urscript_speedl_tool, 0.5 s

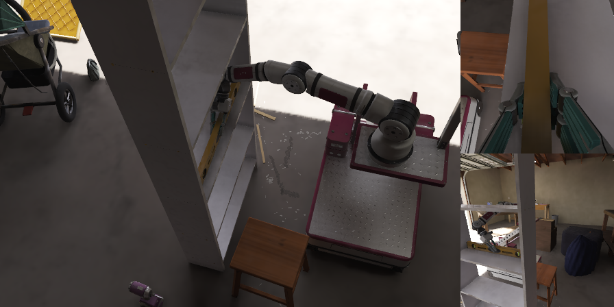R -194 1652 1195, -18 76 -62, -96 0 29, 24. Camera 2494, -7 84 54, 100 8 0

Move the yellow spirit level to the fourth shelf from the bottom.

speedl(in_tool([0.019, -0.148, -0.026, 0.00, 0.00, 0.00]), a=5)
rq_move(255)
